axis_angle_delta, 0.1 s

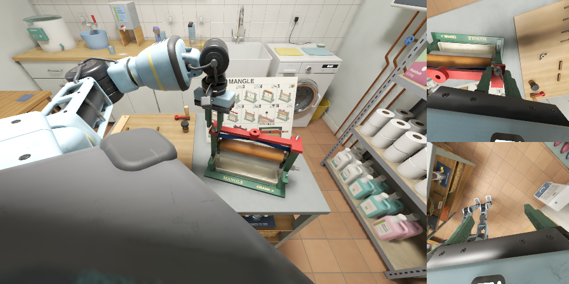R 307 -344 328, -1 0 -100, 0 -100 0, 110. L 420 342 233, -1 -1 -100, -31 95 -1, 27. Base. Head 45 46. Camera 126 56 574, 50 49 -72, 70 -71 0

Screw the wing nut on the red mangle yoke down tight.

right position: 0.0 0.0 0.0
left position: -0.1 0.1 0.0; rotation: 0.00 0.00 -1.00 0.5; gripper: 3.3
head: -0.1 0.0
